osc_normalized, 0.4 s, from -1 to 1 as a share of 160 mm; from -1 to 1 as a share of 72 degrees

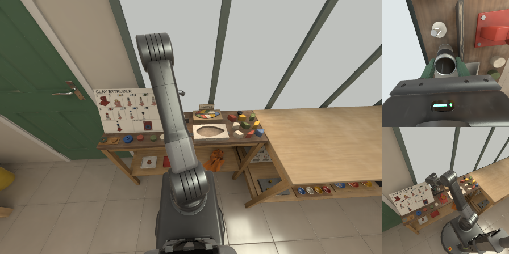R 623 103 93, 0 0 -100, -100 2 0, 50. Base. Camera -90 -3 717, 65 -3 -76, -4 -100 0

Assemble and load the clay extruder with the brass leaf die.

[-0.018, -0.008, 0.106, -0.001, 0.002, 0.063, 0.35, 0.000, 0.000, 0.000]
